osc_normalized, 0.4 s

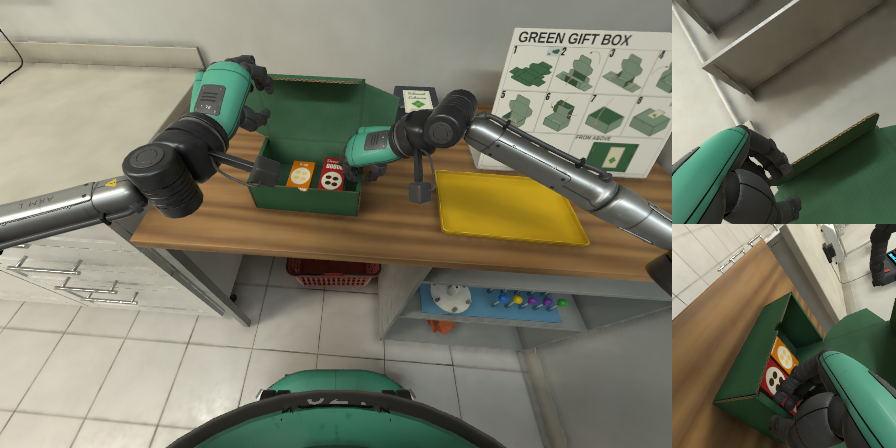R 513 -55 93, 35 -4 -94, 22 97 5, 12, tips 15 35 124, 21 62 126, 4 62 125, -12 64 121, -28 60 109. L 529 115 247, 78 -21 -59, -59 9 -80, 23, tips 15 -30 123, 21 -66 125, 4 -70 125, -12 -66 121, -27 -68 109. Base. Head 0 49. Camera 124 0 480, 57 0 -82, 0 -100 0

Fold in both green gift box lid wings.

[0.024, -0.130, 0.234, 0.229, 0.113, -0.367, 0.39, 0.000, -0.038, 0.000, 0.000, 0.030, 0.000, 0.000, 0.017, 0.000, 0.000, 0.018, 0.006, 0.000, 0.036, 0.000, 0.086, 0.324, 0.137, -0.121, 0.293, -0.058, 0.39, 0.000, 0.000, 0.000, 0.000, 0.000, 0.000, 0.000, 0.000, 0.000, 0.000, 0.000, 0.000, 0.000, 0.000, 0.000, 0.000, 0.000, 0.000, 0.000, 0.000]
